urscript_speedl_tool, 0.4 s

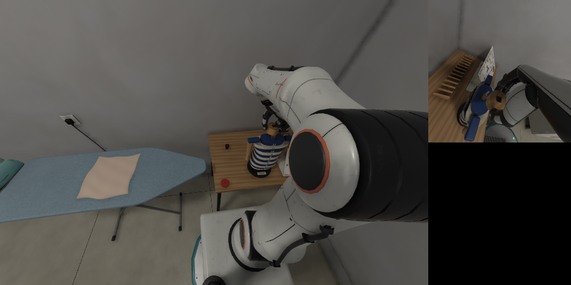R 293 487 507, 1 100 9, 100 0 -8, 51, tips 21 28 177, 34 101 178, 9 100 178, -15 61 80, -31 59 72. Base. Camera 921, 0 76 64, 100 0 0

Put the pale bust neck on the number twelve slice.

speedl(in_tool([0.054, 0.063, 0.020, 0.00, 0.00, 0.00]), a=5)
rq_move(188)
set_thumb([0.000, -0.002, 0.001])
set_index([0.000, 0.000, 0.000])
set_middle([-0.002, 0.002, 0.002])
set_ring([0.000, 0.000, 0.000])
set_little([0.000, 0.000, 0.000])
set_base([0.000, 0.000, 0.000])
